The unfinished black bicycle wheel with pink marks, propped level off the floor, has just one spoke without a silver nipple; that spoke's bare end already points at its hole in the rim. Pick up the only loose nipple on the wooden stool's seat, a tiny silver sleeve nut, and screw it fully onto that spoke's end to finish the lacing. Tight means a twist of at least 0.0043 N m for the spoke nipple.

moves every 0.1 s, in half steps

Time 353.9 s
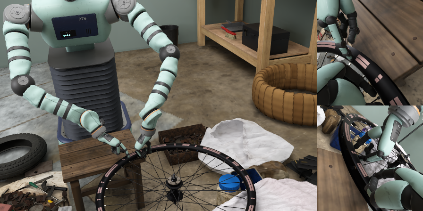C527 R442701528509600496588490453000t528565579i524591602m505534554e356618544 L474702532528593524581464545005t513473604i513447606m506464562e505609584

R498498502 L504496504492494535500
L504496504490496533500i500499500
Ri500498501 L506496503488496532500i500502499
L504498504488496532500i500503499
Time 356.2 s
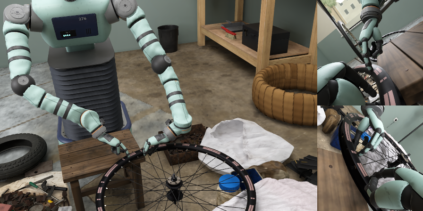C527 R442701528508600496588491453000t528565579i524592601m505534554e357618544 L475703533457590500577537553004t512473604i513448605m506464562e495622592

Ri499499501 Lt500498500i500503500e487506495
Lt501496500i501505500
Ri500499501 Li501505500
Lt501496500i501505500
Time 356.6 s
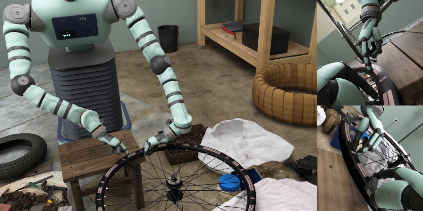C527 R442701528508600496588491453000t528565579i524592602m505534554e357618544 L475703533457590501577537553000t512470604i514453606m506464562e494623592

Lt500496500i500505500
Lt500496500i500505499
Lt500499500i500502499
Lt501497499i501505498
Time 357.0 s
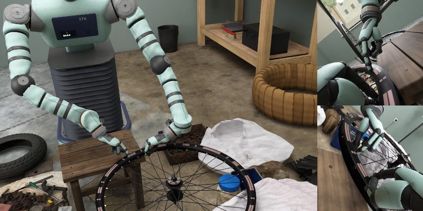C527 R442700528508600496588491453000t528565579i524592602m505534554e356618544 L475703533457590500577537553000t512468605i514455606m506464562e494623592

Lt501496498m500500498
Ri501500500 Li501506498m500500497
hold
Lt501496499m500500497
hold
R498500500 Lt502494498i501507498m500500498
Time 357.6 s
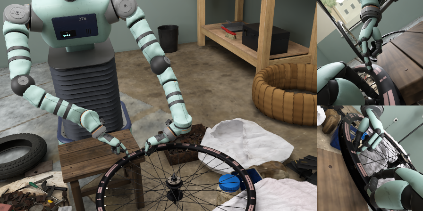C527 R442701528508600496588491453000t528565579i525592602m505534554e356618544 L475703533457590500577537553000t512467604i514456605m506464558e494623592

R498502500i499500500 L498494504t502493498i501508498m500500498
R498504500 Lt502492498i501508497m500500497
Li501509496
L498494504t503491497i502511496m500500498
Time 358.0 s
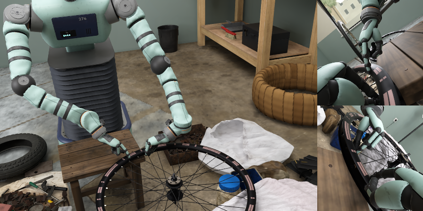C527 R442701528508600496588491453000t528565579i524595601m505534554e357618544 L475703533457590500577537553000t512466604i514456605m506464555e494623592

R498500502 Lt503490496i502512495m500499498
Ri500496501
L496492504502500496500
Ri500495502 L496492502503502492500m500499499
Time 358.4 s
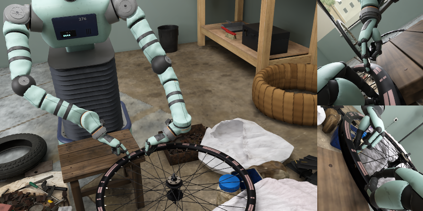C527 R442701528508600496588491453000t528565579i524595601m505534554e357618545 L475703533459591501578534553000t512466604i514457605m506463553e495623594

Ri500495502 L498492502503502490500
Ri500495502 L498492502503500490500
Ri500494502 L498494502503500490500t503491497i502510496
Ri500493502 L496494500503502490500t503490496i502512495
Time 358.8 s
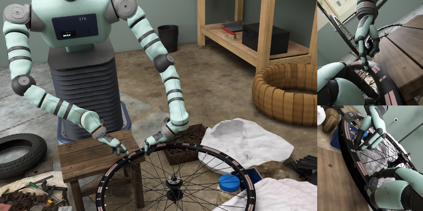C527 R442701528508600496588491453000t528565579i524594601m505534554e357618545 L475703533466594504581527553000t512466604i514456605m506462553e498623597

L496494500503502492500
L496494502503500492500t503492497i502510496
L498494502503500490500t503495499i501506498
Ri499493502 L498494500503502490500t503496499i501505498m500500501
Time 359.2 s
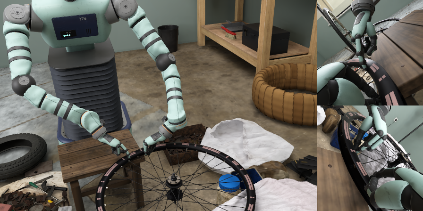C527 R443701528508600496588491453000t528565579i525593601m505534554e357618545 L475703533473596507583520553000t512466604i514456605m506462553e500622598

Ri499493503 L498494500503502490500m500501502
L498494500503500490500t502496499
Ri499493503 L498494500503500492500
L498494500503502492500
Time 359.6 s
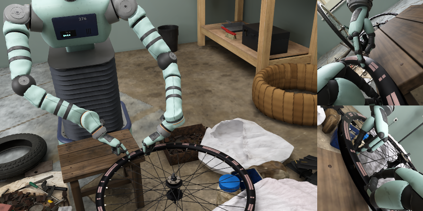C527 R443701528508600496588491453000t528565579i524593602m505534554e357618545 L475703533480597509584513552000t513467604i514456605m506463555e502621598

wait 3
Ri499493502
Lt501497499i501504499m500500501
R496494500 Lt500499500i500501500m500500501
R498486502 Lt500501500i500499500m500500499
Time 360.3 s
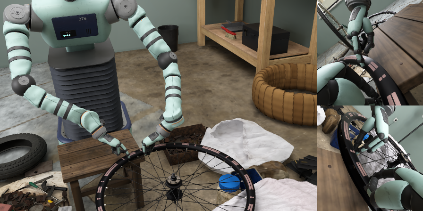C527 R442701528508600496588491453000t528565579i524592602m505534554e357618544 L475702533481598510585511552000t513467604i514455606m506463555e502621598

R499484510 L498496504t500502500m500500499
R496486517i500495502 L497496506t500502500i500498500
R487490524i501502500 L496496504500500498500t500503500i499498500
R477494529i501505498 Lt500505500i499494499m500500501
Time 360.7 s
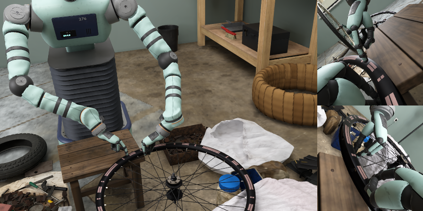C527 R441699531508600496588491453000t528565579i524586604m505534554e354618544 L475703534482598510585511552000t513469604i514454606m506463554e503621599

R477502527i501506498 Lt500505500m500500504
R482508520 Lt500505500
R491516511 Lt501504500m500500502
R496522504 Lt501504500i500499501m500500502
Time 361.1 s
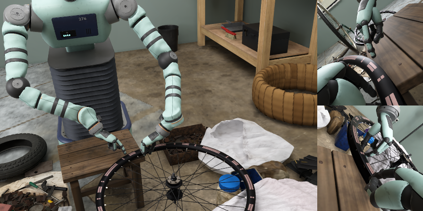C527 R438701535508600496588491453000t528565579i525592602m505534554e350621546 L475703534482598510585510552006t512474604i513448605m506463558e503620599

R500520502
R500514500
R498506500 Lm499500502
R498500500 Lt501501501
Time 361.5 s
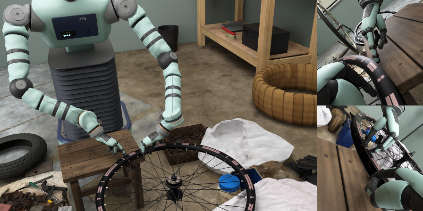C527 R438705535508600496588491453000t528565579i525592602m505534554e352622549 L474703534482598510585510552008t512476604i513448606m506463560e503620599

Lt501500501m500500502
Lm500500502
hold
Lt502499500
hold
Lt502499500
hold
Lt502498500
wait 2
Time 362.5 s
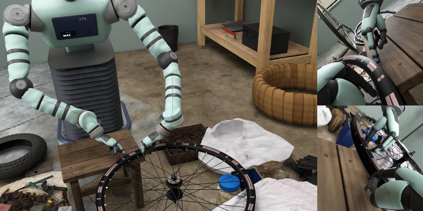C527 R438705535508600496588491453000t528565579i525592602m505534554e352622549 L475703534482598510585510552006t513474605i513448606m505463562e503620599

R502498500 L498498502t501499500
R504500500 L498498504t500496500i500504500
R502502500 Lt500494500i500506500
Li500506500
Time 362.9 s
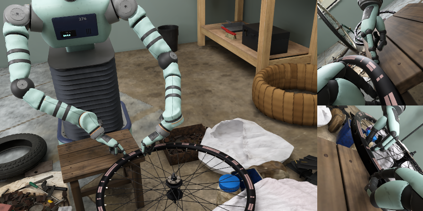C527 R438706535508600496588491453000t528565579i525593602m505534554e353623549 L475703534482598510585510552000t512470605i513452606m505463562e503621599

R498498500 Lt501494500i501507500
Lt501494500i501506499
Ri499500500 Lt501497499i501504499
Lt501494498i501506498m500500499
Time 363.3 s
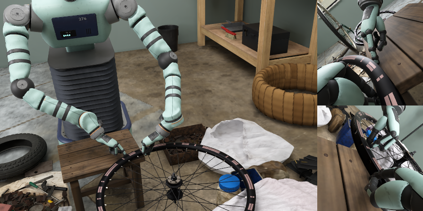C527 R438706535508600496588491453000t528565579i524593602m505534554e353623549 L474703534482598510585511552000t512467605i514456606m505463562e502621599

Ri499499500 Lt501495498i501504499m500500497
L498494500503500494500
L496494500506502485500t502494498m500500497
L496494502506502483500i500504499m500500497
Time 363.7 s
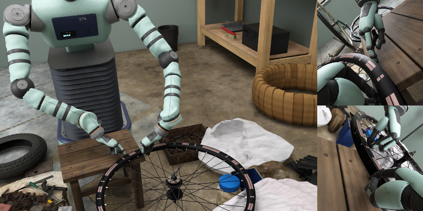C527 R438706535508600496588491453000t528565579i524592602m505534554e353623549 L474703534489599513586503551000t512467605i515457606m505463559e503620598

L496494502506502483500
L496494500506502483500m500500498
L496494500504502483500i501506498m500500498
R500498500 L496496500504502483500t502494498e504486479
